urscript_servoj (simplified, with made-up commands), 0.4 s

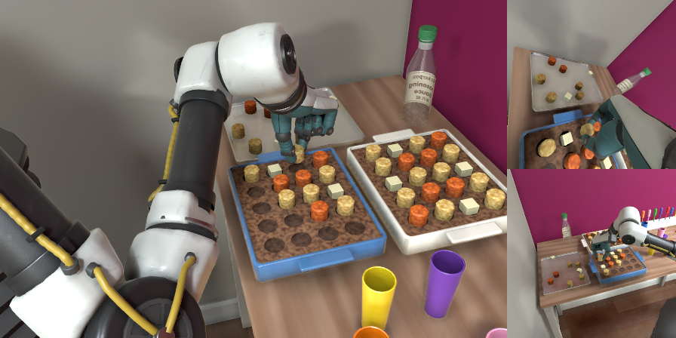R joints 0 38 128 27 -80 23, 435 -332 67, 0 0 -100, 100 -1 0, 9, tips 15 30 124, 15 63 125, 7 45 63, -10 42 56, -22 42 51. Torso joints 259. Base. Camera -72 -613 487, 64 46 -61, 53 -84 -8
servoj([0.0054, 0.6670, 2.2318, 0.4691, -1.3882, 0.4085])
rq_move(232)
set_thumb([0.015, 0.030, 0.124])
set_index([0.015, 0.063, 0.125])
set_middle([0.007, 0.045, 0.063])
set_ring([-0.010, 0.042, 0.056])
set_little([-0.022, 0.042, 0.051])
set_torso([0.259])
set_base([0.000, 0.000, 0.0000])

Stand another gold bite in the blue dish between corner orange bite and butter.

servoj([-0.0087, 0.6226, 2.1894, 0.4397, -1.3478, 0.3670])
rq_move(255)
set_thumb([0.016, 0.041, 0.121])
set_index([0.016, 0.054, 0.122])
set_ring([-0.010, 0.042, 0.057])
set_little([-0.021, 0.042, 0.051])
set_base([0.000, 0.000, -0.0002])
